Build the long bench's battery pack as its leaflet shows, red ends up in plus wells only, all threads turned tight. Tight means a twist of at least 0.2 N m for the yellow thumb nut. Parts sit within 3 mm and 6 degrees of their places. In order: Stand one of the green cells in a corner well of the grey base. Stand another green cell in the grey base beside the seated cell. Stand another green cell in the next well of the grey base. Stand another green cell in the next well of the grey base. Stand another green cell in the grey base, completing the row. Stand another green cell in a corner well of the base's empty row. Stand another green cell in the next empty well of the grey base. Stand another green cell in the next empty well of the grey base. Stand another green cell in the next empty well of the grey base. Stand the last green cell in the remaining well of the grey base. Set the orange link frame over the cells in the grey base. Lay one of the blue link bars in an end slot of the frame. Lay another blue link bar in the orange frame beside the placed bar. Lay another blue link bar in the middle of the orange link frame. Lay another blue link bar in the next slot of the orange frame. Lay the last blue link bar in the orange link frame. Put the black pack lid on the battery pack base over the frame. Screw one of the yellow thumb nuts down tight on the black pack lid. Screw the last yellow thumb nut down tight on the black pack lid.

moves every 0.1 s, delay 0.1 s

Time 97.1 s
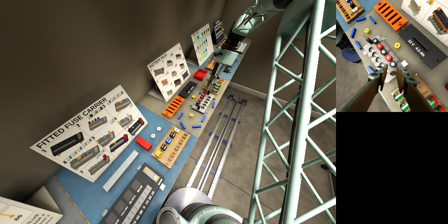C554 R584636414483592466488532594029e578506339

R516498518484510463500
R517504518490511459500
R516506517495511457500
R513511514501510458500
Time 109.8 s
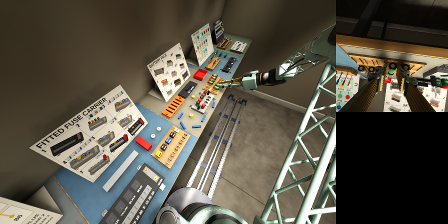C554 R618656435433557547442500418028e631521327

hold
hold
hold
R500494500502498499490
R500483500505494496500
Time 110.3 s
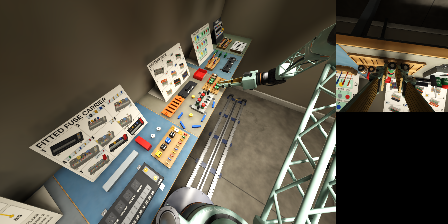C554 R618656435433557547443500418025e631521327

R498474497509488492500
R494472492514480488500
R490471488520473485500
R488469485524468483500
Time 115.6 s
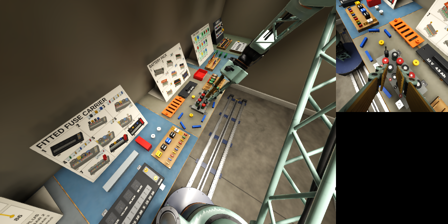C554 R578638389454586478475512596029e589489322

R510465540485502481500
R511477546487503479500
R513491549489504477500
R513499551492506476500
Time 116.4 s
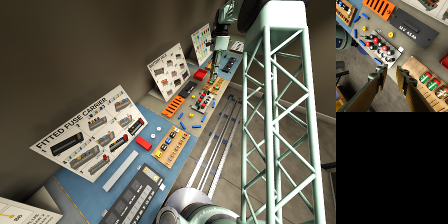C554 R588627429507590457514542590029e569525351

R511518540505510471500
R509533539508513467500
R507541534509513468500
R506538528510511472500
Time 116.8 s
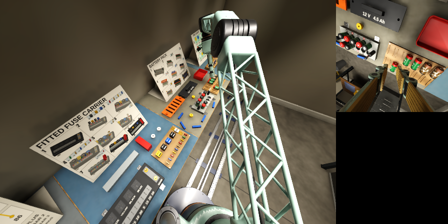C554 R593638446536584460546521586029e558550362

R504532519508508478500
R502525511506505484500
R501517506504502490500
hold
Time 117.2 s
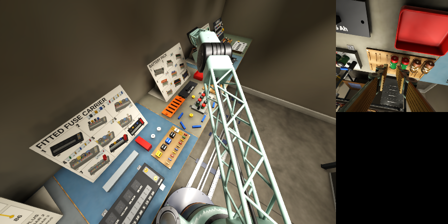C554 R594649451552577463557501582029e551565366

hold
R500500500501500500500
hold
hold
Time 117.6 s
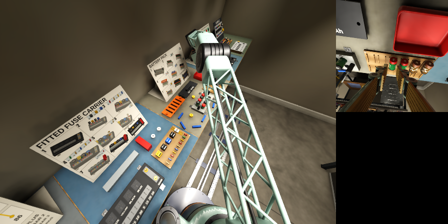C554 R594649451553577463557500582029e551564366

R500502500
R501504500
R501506500
R500506500
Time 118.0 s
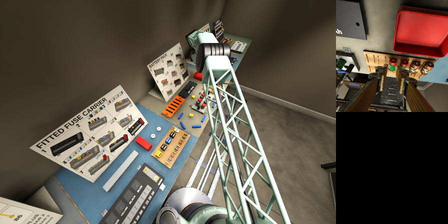C554 R594651451553577463557500582029e551564366

R500506500
R500505500
R500505500
R500506500
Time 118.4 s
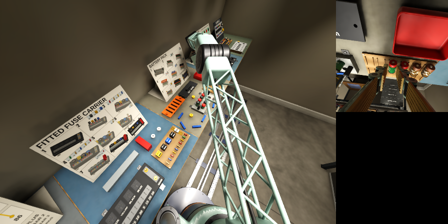C554 R594653451553577463557500582029e551565366

R500506500
R500506500
hold
hold
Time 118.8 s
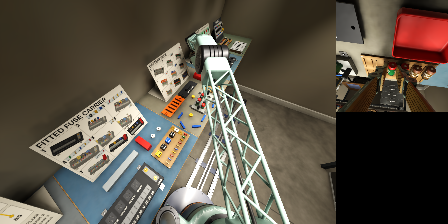C554 R594655451553577463557500582029e551566367

hold
R500500500500500500488
hold
hold
hold
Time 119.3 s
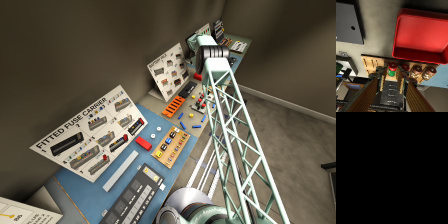C554 R594655451553577463557500582025e551566367

hold
hold
R500497500
R500487500498499503500
R500476498496498507500
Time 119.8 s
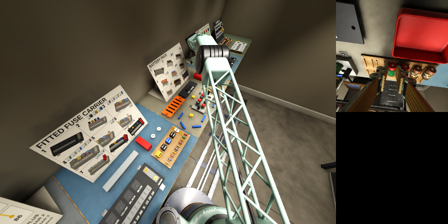C554 R594653451552577463556502583025e551566366

R500465492494496514500
R498457485491494520500
R497449478489492527500
R496449473487490532500
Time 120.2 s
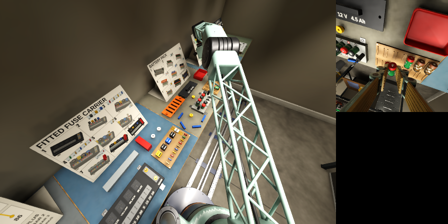C554 R593636446534584458543525587025e559554363

R494459465488490535500
R492474461490491534500
R491487460494493531500
R491496463497495528500
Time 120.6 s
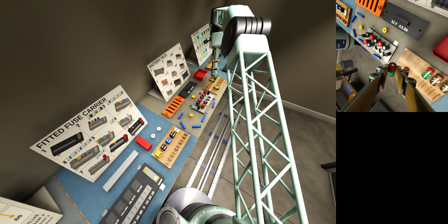C554 R590623430501587450511550586025e573536356

R491499461500496528500
R491499459503497528500
R491500457506498529500
R491506459509499528500
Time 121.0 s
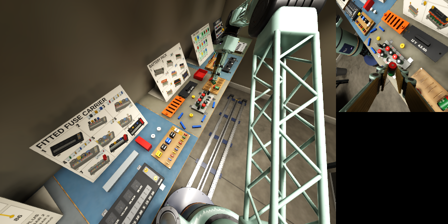C554 R585624412469582452485545588025e585516344

R492513461512500526500
R493523463514501526500
R495532465516502526500
R497536472515502522500
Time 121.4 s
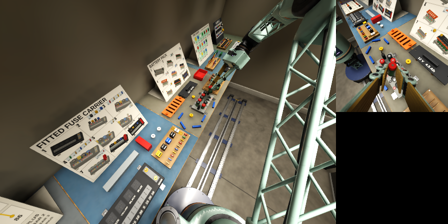C554 R582634396438572469472517595025e600505332

R498535480512502516500
R499530489507501509500
R500524495504500504500
R500514498
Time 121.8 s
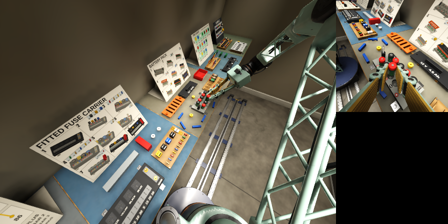C554 R581646390426563479473500596025e609510331

R500506499
hold
hold
R500501500
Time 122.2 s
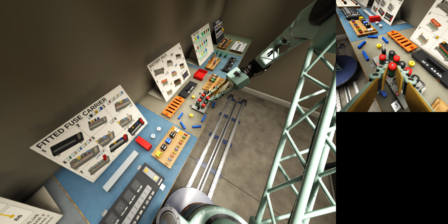C554 R581648390426564479473500596025e609510332

R500503500
R500505500
R500506500499500501500
R500505500
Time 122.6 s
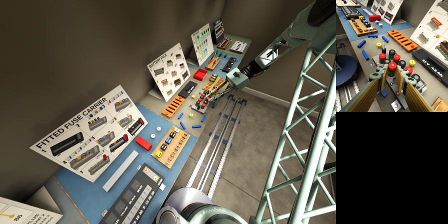C554 R581650390426564479472500596025e610512333

R501505501
R501505500
R500506500
R500504500
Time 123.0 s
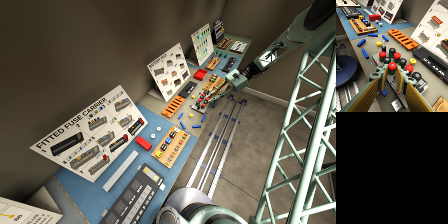C554 R581652390426563479472500596025e610514334

R500502500
hold
hold
R500499500500500499510
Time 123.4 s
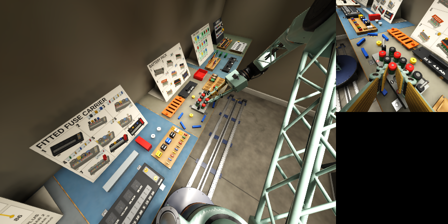C554 R581653390426564479473500596025e610514334

R500500500500500500504
hold
hold
hold
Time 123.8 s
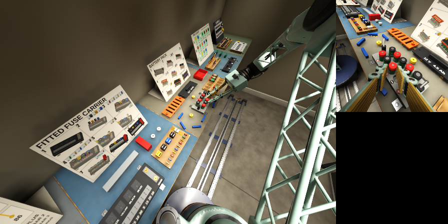C554 R581653390426564479473500596029e610514334

R500493500498503499500
R500482500494508498500
R502476503489513497500
R505479509485519497500
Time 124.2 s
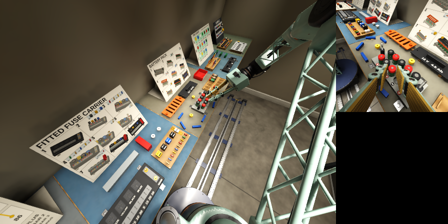C554 R582647391425564481484510598029e610509331

R507483514481524497500
R509482516478527498500
R508481518476529498500
R508482518475530497500
